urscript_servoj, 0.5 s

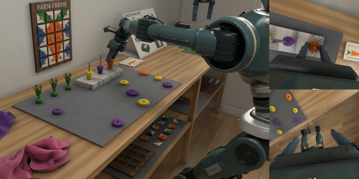R joints 129 36 -100 102 -57 97 -114, 396 -130 1143, 0 0 -100, 0 -100 0, 110. L joints 89 12 -103 42 -101 65 54, 708 177 898, 40 14 -91, 33 -95 0, 39. Torso joints 366. Base. Camera -383 1031 1366, 66 -63 -42, -67 -74 6
servoj([2.2492, 0.6205, -1.7407, 1.7754, -0.9875, 1.6899, -1.9984]) # right
rq_move(0) # right
servoj([1.5561, 0.2171, -1.7961, 0.7395, -1.7643, 1.1303, 0.9501]) # left
rq_move(165) # left
set_torso([0.366])
set_base([0.000, 0.000, 0.0000])

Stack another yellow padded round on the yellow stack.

servoj([1.5676, 0.2300, -1.7992, 0.7795, -1.7699, 1.1400, 0.9760]) # left
rq_move(135) # left
set_base([0.000, 0.000, 0.0001])
